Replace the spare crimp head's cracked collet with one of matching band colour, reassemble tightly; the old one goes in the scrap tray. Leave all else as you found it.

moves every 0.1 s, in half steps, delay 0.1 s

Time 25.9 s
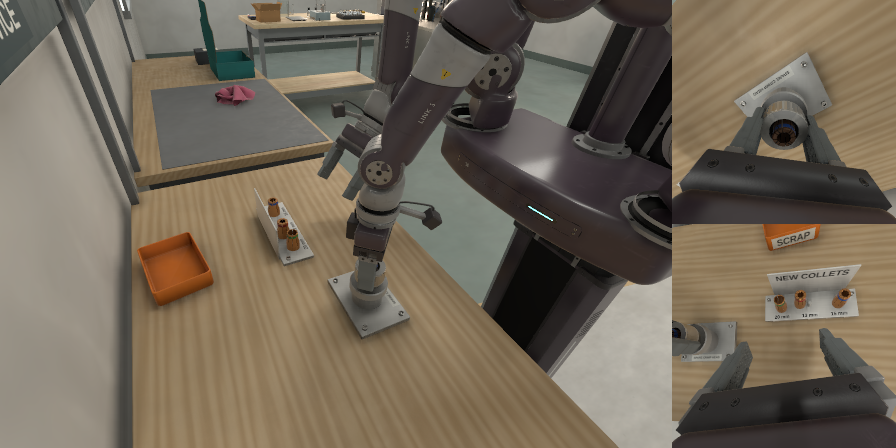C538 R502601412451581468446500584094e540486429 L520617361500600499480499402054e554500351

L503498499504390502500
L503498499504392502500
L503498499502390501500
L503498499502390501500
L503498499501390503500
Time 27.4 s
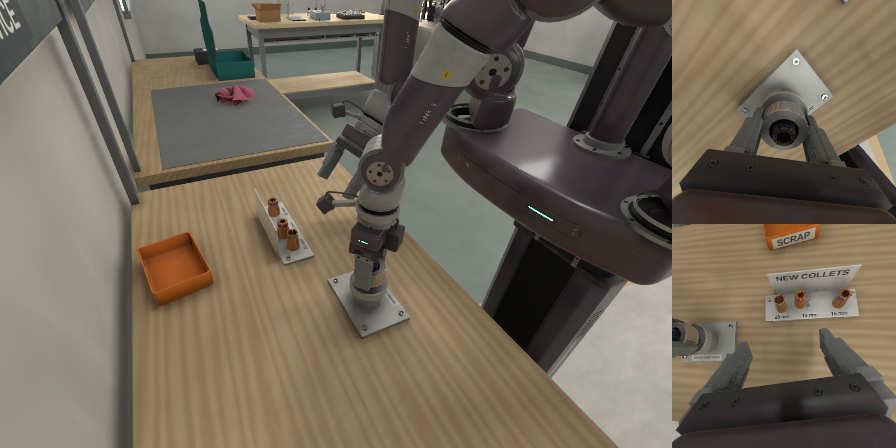C538 R502601412451581468446500584094e540486429 L520617361501600500546499589054e554500351

L503498499499500502500
L503498499499500502512
hold
hold
hold
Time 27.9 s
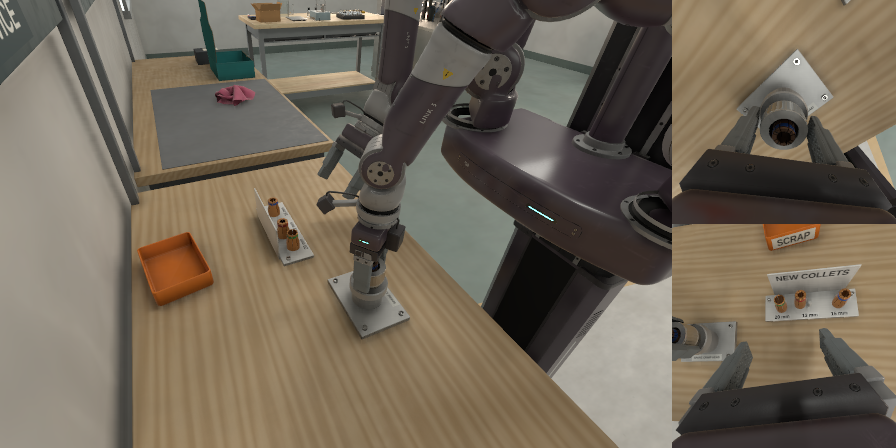C538 R502601412451581468446500584094e540486429 L520617361500600500546500589066e554500351

L504500497500508500500
L504500497500546500500
L503498499500586500500
L503498499500604500500
L503498499500608500500
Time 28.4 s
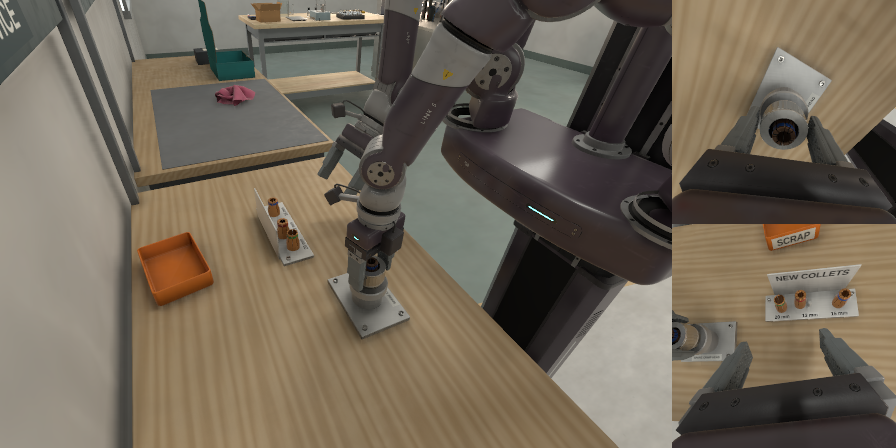C538 R502601412451581468446500584094e540486429 L520617361500600500579500561066e554500351

L503498499499610502500
L501498498499610502500
L503498499500610500500
L503498499500608500500
L503500499500608500500
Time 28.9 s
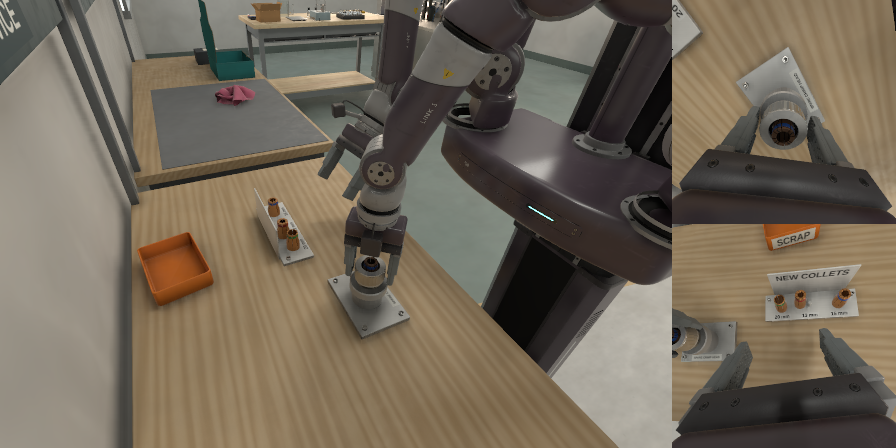C538 R502601412451581468446500584094e540486429 L520617361500600500593500463066e554500351

L503500499498608499500
L503498499497610501500
L503498499499610502500
L503498499500608500500
L503498499500608500500
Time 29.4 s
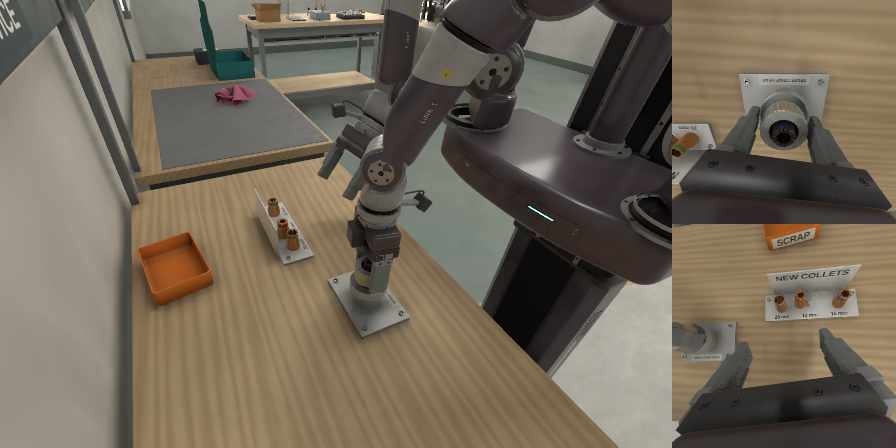C538 R502601412451581468446500584094e540486429 L520617361500600500516500401066e554500351

L501498498500610500500
L503498499498610499500
L503498499498610499500
L503498499499608502500
L503500499499608502500
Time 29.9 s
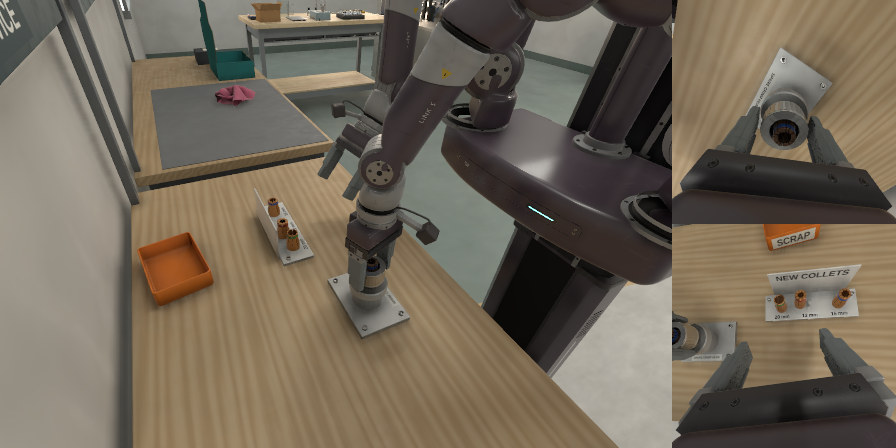C538 R502601412451581468446500584094e540486429 L520617361500600500423500436066e554500351

L503500499500610500500
L503498499500610500500
L503498499500602500500
L503498499500564500500
hold
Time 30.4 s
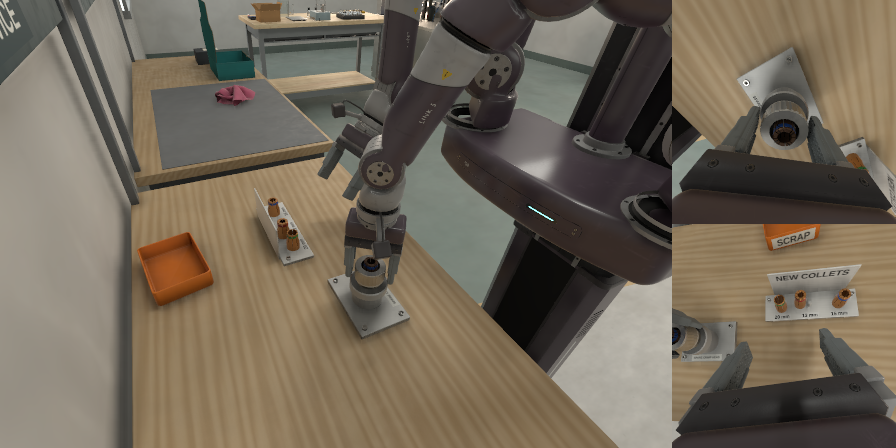C538 R502601412451581468446500584094e540486429 L520617361501600500404500527066e554500351

L504498497499502502500
L504498497499500502460
L503498499500500500460
L503498499500500500460
L503500499500500500490
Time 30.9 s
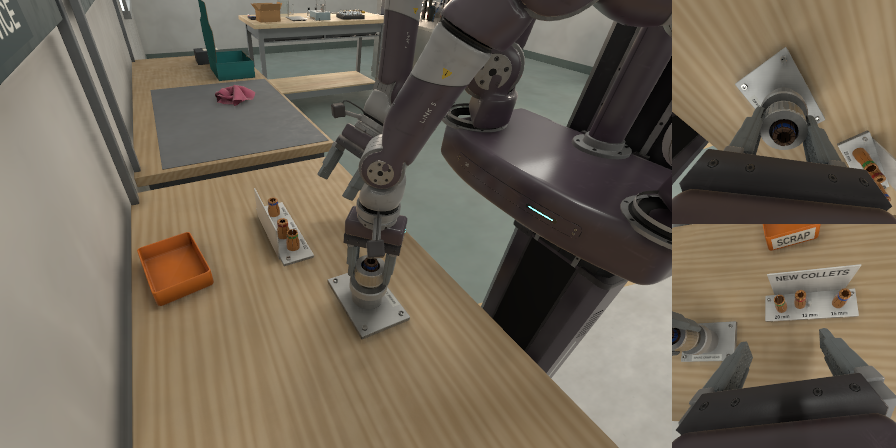C538 R502601412451581468446500584094e540486429 L520617361500600500405500531054e554499351

L503500499500492500490
L503500499500454500490
L503500499501412498500
L503498499503394499500
L503498499502392501500
